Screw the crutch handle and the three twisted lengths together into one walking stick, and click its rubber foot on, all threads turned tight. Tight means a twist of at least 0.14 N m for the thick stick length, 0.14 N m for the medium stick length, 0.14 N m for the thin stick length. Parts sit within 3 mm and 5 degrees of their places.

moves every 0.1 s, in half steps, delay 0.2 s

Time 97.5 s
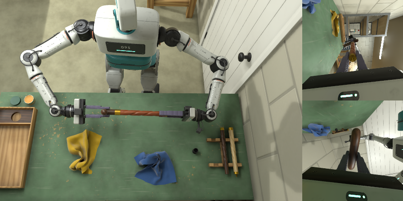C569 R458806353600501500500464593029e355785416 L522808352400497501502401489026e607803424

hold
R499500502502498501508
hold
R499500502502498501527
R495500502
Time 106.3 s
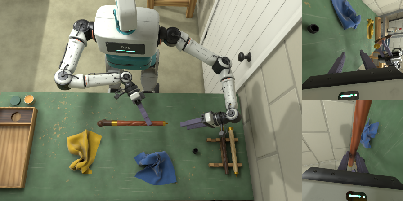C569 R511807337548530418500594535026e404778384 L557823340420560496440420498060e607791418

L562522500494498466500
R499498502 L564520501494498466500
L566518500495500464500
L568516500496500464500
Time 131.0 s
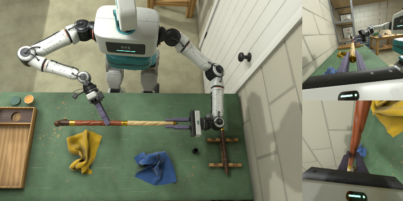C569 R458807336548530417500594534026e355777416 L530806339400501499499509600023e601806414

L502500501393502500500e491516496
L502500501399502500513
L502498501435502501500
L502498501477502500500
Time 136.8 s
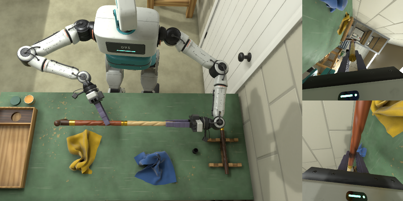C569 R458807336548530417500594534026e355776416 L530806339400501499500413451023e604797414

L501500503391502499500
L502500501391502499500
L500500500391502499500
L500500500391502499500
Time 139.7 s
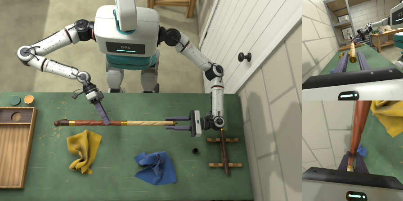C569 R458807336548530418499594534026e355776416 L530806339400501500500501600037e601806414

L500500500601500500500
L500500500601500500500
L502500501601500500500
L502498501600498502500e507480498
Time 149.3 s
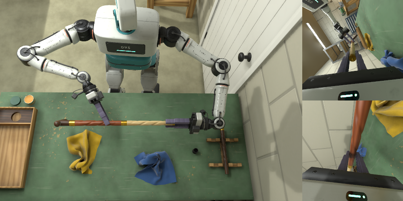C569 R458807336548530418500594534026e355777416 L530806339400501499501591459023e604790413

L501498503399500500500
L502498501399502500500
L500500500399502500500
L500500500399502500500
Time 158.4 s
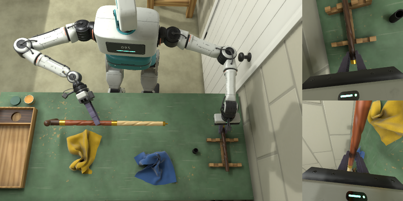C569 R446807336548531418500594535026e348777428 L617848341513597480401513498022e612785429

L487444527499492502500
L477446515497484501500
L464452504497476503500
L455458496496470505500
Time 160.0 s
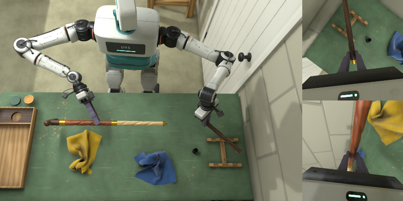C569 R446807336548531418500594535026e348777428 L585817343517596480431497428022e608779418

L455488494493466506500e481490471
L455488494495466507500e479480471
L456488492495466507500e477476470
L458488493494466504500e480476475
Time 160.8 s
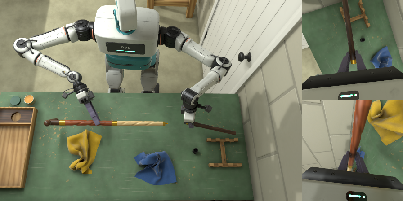C569 R446807336548531418500594535026e348777428 L565812339520596482478487403022e598773404

L452492497497482503500e474472479
L449494498497490503500e475474482
L453498499e476472484
L457498501500498500500e477472487
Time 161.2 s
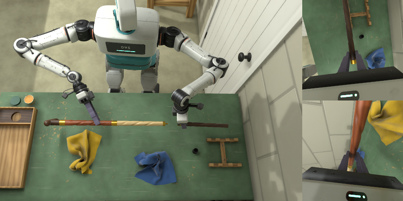C569 R446807336548531418500594535026e348777428 L553810338520596483499483401022e593766400

L468498501e482478491
L480500501e489486496
Le494492498
hold
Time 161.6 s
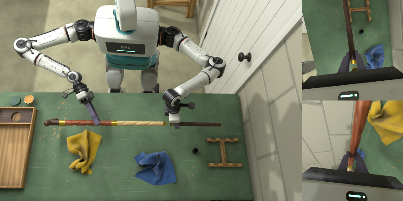C569 R446807336548531418500594535026e348777428 L545810338521596483500483402022e588761397

L500498500
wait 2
L497500501
L493500502501498498500
L487500501
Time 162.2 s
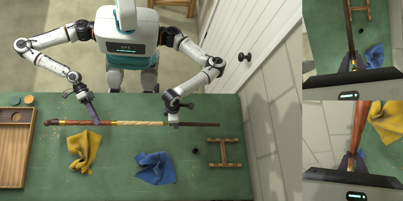C569 R446807336548531418500594535026e348777428 L545810338520596483500483402022e587760396

L485500501
L485500501
L485500501498500499500
L487498499492500499500
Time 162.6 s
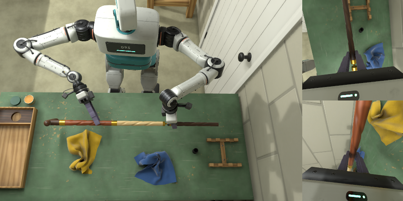C569 R446807336548531418500594535026e348777428 L542810338521596484501483401022e585760395

L492498499485500499500
L496498499477500500500
L496498499468500499500
R504496501498500499500 L496496499466500500500
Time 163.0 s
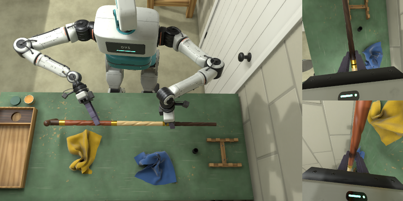C569 R445807336548531418500594535026e348777428 L540810338522595478501477403022e586760395

L497496497466500500500
R504498501 L497498497466500500500
L498498499468500501500
L498498499474500501500
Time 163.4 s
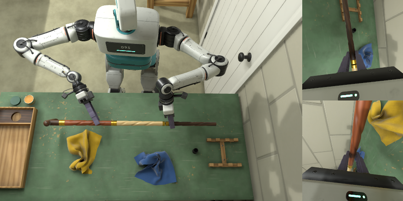C569 R445807336548530417499594534026e348777428 L540810337522588458501457410022e591761400

L498498499482502502500
L504498500491502501500
L511498500
L510500502
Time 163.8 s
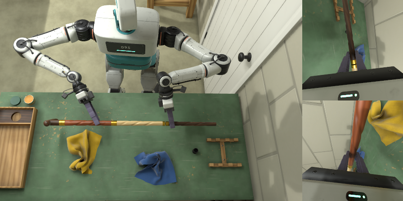C569 R445807336548530417499594534026e348777428 L540809337522576439501437422022e595764403

hold
hold
hold
L504500500500500500513
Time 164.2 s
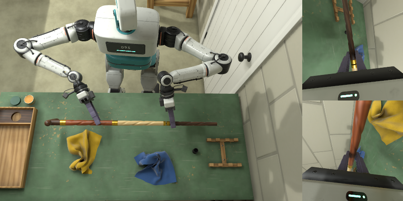C569 R446807337548530418500594534026e348777427 L541809337522575438501436423022e597764404

hold
hold
hold
hold
hold
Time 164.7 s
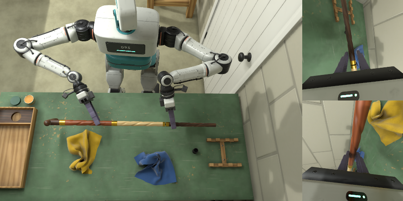C569 R446807336547531417498594534026e348777427 L541809337522575438501436423035e597764404

L497502501500500500533
R500496500500500496500
L500504500503500503500
L504504500506504507500
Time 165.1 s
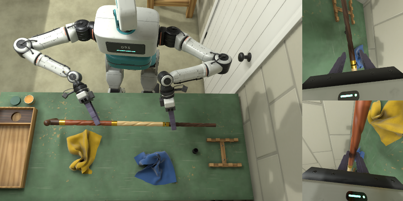C569 R446807336547531417499594534026e348777427 L541809337522575438501436423066e597764404

R499496502 L513504501510508512500
R497496501 L518504503515512516500
R495496502 L521502502520514520500
R489496500 L520502503521514523500
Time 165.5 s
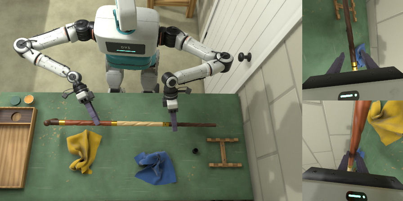C569 R445807336547531418499594534026e348777428 L543811337514580442502441419068e599766407

R485496501 L516502502520514525500
R480494501 L512502502520514525500
R478494500 L506502502520512527500e509502516
R475496499 L501500503522510527500
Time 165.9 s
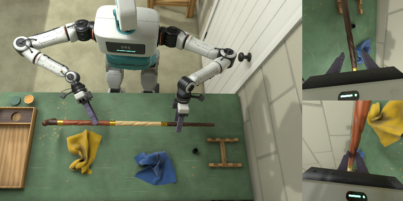C569 R443807336548531418499594534026e347777430 L546811337496588453502453412068e605769415

R472496500 L499498504522510527500
R470494501 L496500505522510527500
R468494501 L494500504522508527500
R464496499 L490498503522506527500
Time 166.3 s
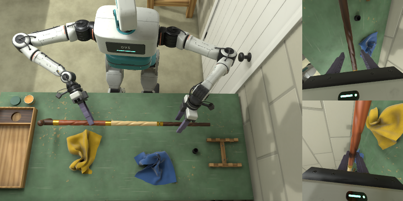C569 R437807336548531418499594534026e345777435 L547811338471591472502471404068e606770417

R461496500500502496500 L488498504522506527500
R461494502 L486498503520504527500
R461494502 L486498503520502527500
R460494500 L484498502522502527500
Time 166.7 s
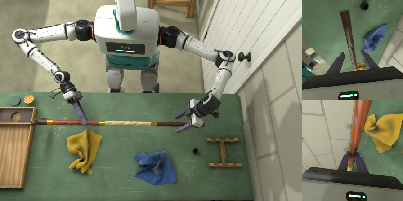C569 R429807336548531418500594535026e343777442 L545811338451586489501488401068e605772414

R458494499 L484498502522500527500
R457494501 L482496502521498529500
R457494501 L481496504521498529500
R457494501 L481496504522498527500
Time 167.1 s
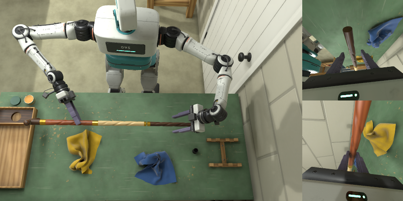C569 R421807336548531418500594535026e341778449 L541810339433574503501505400068e602774409

R457494501 L482496502522496527500
R457494501 L482496502522494527500
R459496501 L482498502522494527500
R460494500 L483496500522492527500
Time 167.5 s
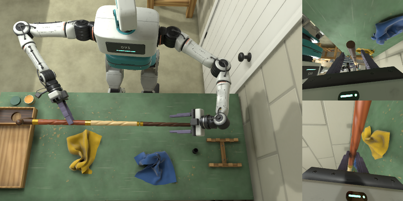C569 R412807336548531418500594535026e341779456 L537809339419557512501521402068e600779406

R463494501 L485496501522490527500
R465494502 L487496499522490527500
R468496501 L489496500522490526500
R470496499 L489496500522488526500
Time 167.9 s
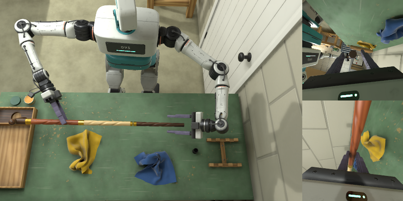C569 R403806336548531418500594535026e341781460 L533809339408536514501538407068e599784405

R475496499 L491496501522486526500
R478496500 L492496499522484526500
R480496501 L494496500521486523500
R485496501 L498496499520486520500
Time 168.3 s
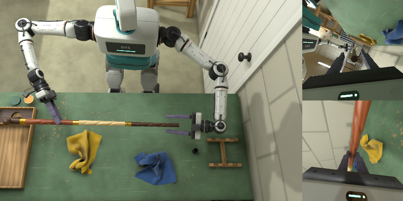C569 R398806336548531418500594535026e341782463 L531808339402518510500551414068e600789407

R491496501 L501498498515488516500
R493496502 L500498500510492512500
L500498500506496507500
hold
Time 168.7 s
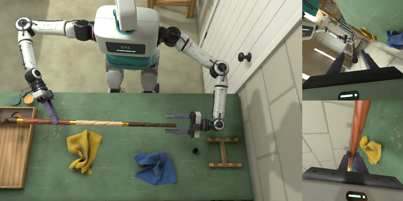C569 R394806336548531417500594535026e341783464 L530807338400500501500564423068e603793411

hold
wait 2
R504494501
hold
R503494503
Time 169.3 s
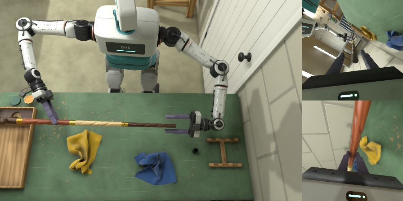C569 R393806336547531417500594535026e341783464 L530807339400499500499566425068e603793412

R501494503499498497500
hold
R502496501
hold
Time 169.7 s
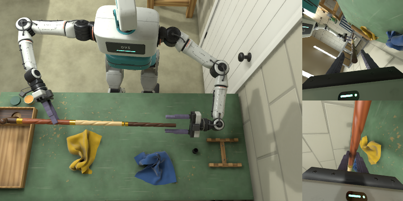C569 R393806336548531418499594534026e341783464 L530807339400499500499566425068e603793412

hold
L500500500500500500466
L501502496
L500502494499502502460
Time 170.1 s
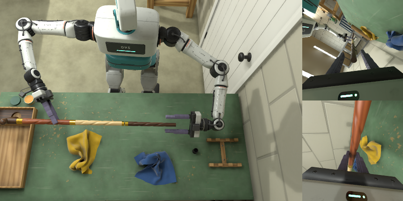C569 R394806336548531418499594534026e341783464 L530807338400499500499566425068e603793412

L500502496499502502460
L501500498491500501465
L502500501453498499500
L500500500415498500500e500504500
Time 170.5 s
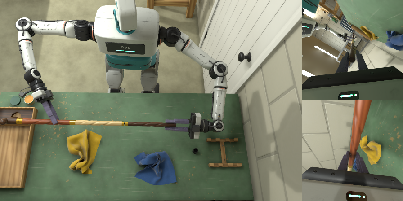C569 R393806336548531418499594535026e341783464 L530808337400498501498565424028e602794411

L500500500397498501500
L500500500392498502500
L501500503390498501500
L499500502392498502500
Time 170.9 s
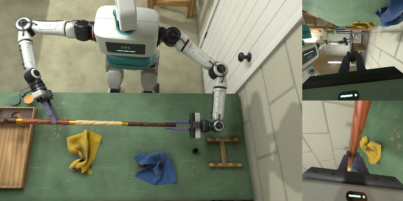C569 R393806336548531418499594534026e341783464 L530808337400498500499507400020e602795411

L500500500393498500500
L500498500393498500500
L502500501392498502500
L502500501392498502500e497510501
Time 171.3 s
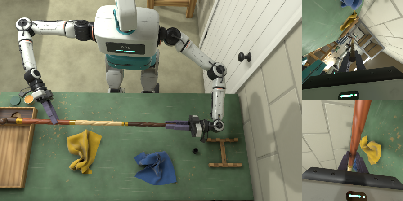C569 R393806336548530418499594534026e341783464 L530808337400498501501431428020e601799411

L500500500392498502500
L499498502390498501500
L501500503390498501500
L502500501392498502500
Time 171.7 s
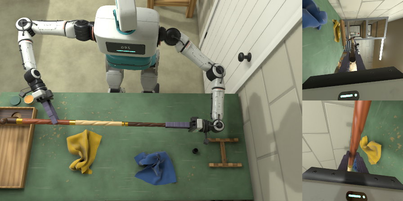C569 R393806336548530418499594534026e341783464 L530808337400498501502400501020e601802412

L500500500393498500500
L500500500393498500500
L500500500392498502500e494512500
L502500501392498502500
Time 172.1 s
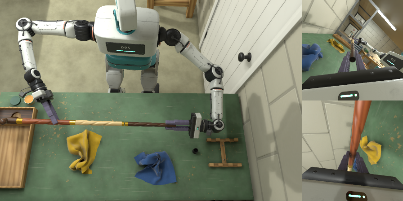C569 R394806336548530418499594534026e341783464 L530808337400498500501433575020e600806412

L502498501393498500500
L499500502393498500500
L499500502390498501500
L500500500390498501500
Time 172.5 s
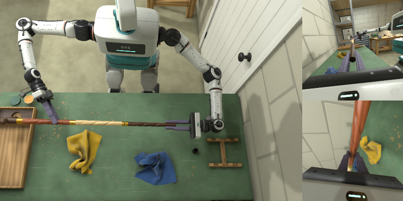C569 R394806336548530418499594534026e341783464 L530808337400498500500509600020e598809412

L500498500393498500500
L502500501401498501514
L502500501438500500500
L500500500477500500500
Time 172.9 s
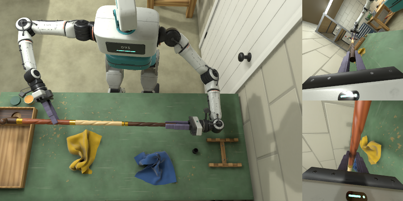C569 R394806336548530418499594534026e341783464 L530808337400498500499573569020e595814412

L500498500496500500500
hold
hold
L499500502
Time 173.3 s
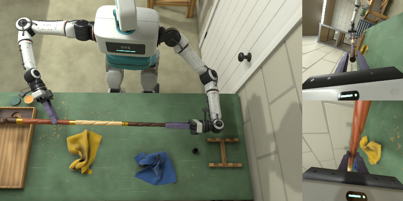C569 R393806336548531418499594534026e341783464 L530808337400498500498589545034e594816412

hold
hold
L502500501
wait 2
L500500500543500499500e510486502
L500500500586502499500
L500498500601502500500
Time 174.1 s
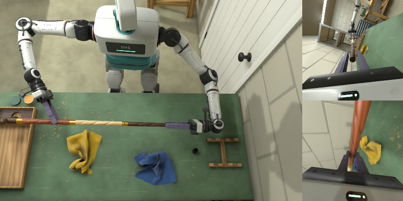C569 R393806336548531418499594534026e341783464 L530808337400498500499587549034e594815412

L500500500601502500500
L501500503601502500500
L502498501601502500500
L500498500601502500500
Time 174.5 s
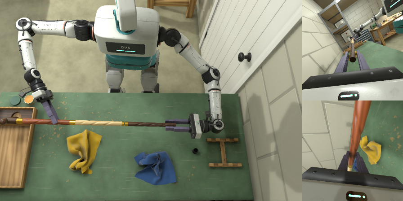C569 R393806336548531418499594534026e341783464 L530808337400498501500529596034e597811412

L500500500601502500500
L502500501601502500500
L502500501601502498500e510476502
L499500502601502498500
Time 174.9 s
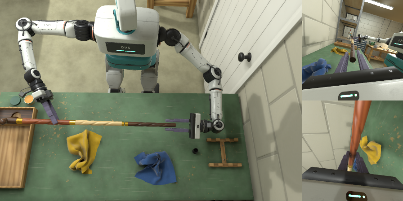C569 R393806336548531418499594534026e341783464 L530808337400498501502462593034e598808412

L499500502599502499500
L500500500599502499500
L500500500601502498500
L500498500601500498500
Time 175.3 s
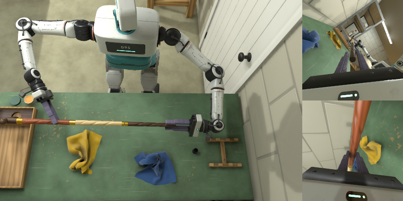C569 R393806336548531418499594534026e341783464 L530808337400498501502405531034e600804412

L502500501601500500500
L502498501601502500500
L500500500601502500500
L499500502601502500500
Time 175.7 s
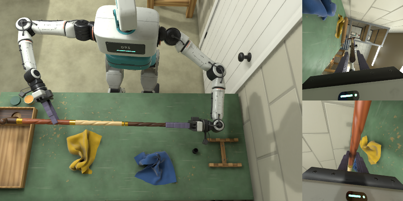C569 R393806336548531418499594534026e341783464 L530808337400498500502410456034e601801412

L499500502601502500500e504480495
L500498500601502500500
L502500501601502498500
L502500501601504498500
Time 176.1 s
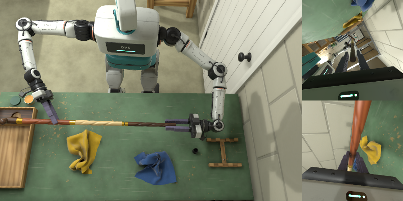C569 R393806336548531418499594535026e341783464 L530808337400498500501467406034e602798411

L500500500601502500500
L498500499601502500500
L500500500601502500500
L501500503601502500500
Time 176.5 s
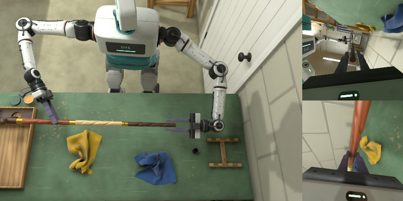C569 R393806336548531418499594535026e341783464 L530808337400498500499533406034e602795411

L501500503601502500493
L500498500601502500500
L500498500592502499480
L500500500558502501500
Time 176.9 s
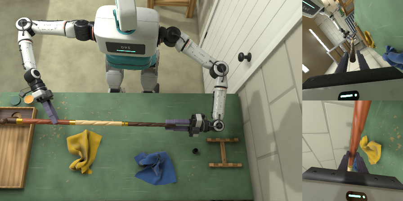C569 R393806336548531418499594534026e341783464 L530808337400498500498594465034e602793411

L502500501513500501500e500492496
L502500501455500500500
L500498500412498501500
L499500502395498501500
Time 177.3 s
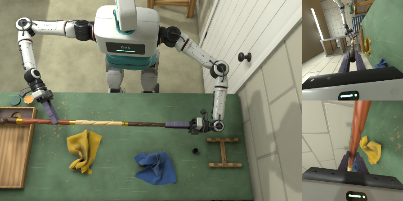C569 R394806336548531418499594535026e341783464 L530808337400498500498600498019e602791410

L501500503390498501500
L500500500390498501500
L500500500393498500500
L500500500393498500500
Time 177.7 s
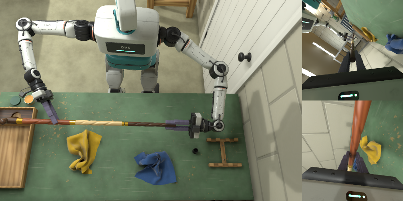C569 R394806336548531418499594534026e341783464 L530808337400498500498564423019e602793411

L501500503390498501500
L502500501390498501500e499510504
L500500500393498500500
L500498500393498500500
